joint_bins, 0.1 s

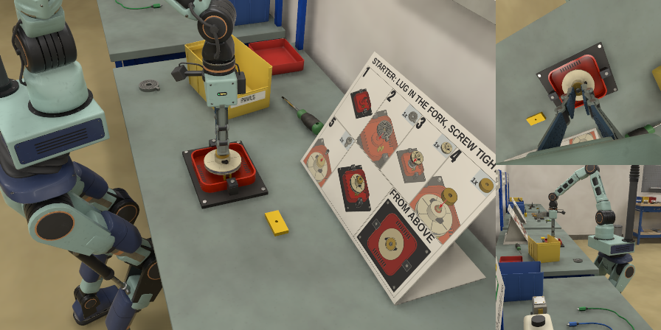R joints 87 22 39 116 -18 48 -13, 277 -340 89, 0 0 -100, 43 90 0, 17. Torso joints 327. Base. Camera -156 -1090 729, 43 65 -63, 83 -55 0

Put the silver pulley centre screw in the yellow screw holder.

118 127 116 126 134 129 169 31 128 128 128 128
